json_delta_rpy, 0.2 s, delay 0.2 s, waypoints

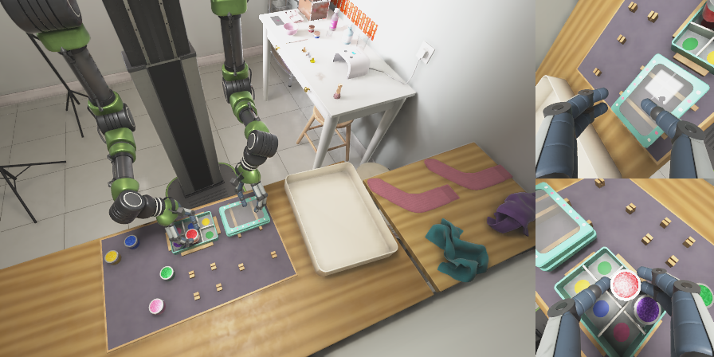R 479 -128 873, 51 34 -79, 69 -71 14, 37, tips 0 -28 146, 12 25 146, -12 28 146. L 492 91 923, 55 -17 -82, -77 -50 -41, 45, tips 0 31 146, 12 -30 146, -12 -31 146. Base. Camera 894 -72 1751, -48 27 -84, 45 89 3

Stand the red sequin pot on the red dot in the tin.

{"right": {"position": {"x": -0.1, "y": 0.4, "z": -5.7}, "rotation": {"roll": -0.1, "pitch": 0.0, "yaw": -0.4}, "grip": 0.16, "thumb": {"thumb_x": 0.0, "thumb_y": 4.6, "thumb_z": -1.1}, "index": {"index_x": 0.0, "index_y": -0.5, "index_z": -0.1}, "middle": {"middle_x": 0.0, "middle_y": -5.5, "middle_z": -1.0}}, "left": {"position": {"x": -0.5, "y": 0.2, "z": 0.0}, "rotation": {"roll": -0.6, "pitch": 0.5, "yaw": 0.0}, "thumb": {"thumb_x": 0.0, "thumb_y": -0.1, "thumb_z": 0.1}, "index": {"index_x": 0.0, "index_y": 0.7, "index_z": -0.1}, "middle": {"middle_x": 0.0, "middle_y": 0.4, "middle_z": -0.1}}, "base": {"forward": 0.0, "left": 0.6, "turn_left": 0.0}}
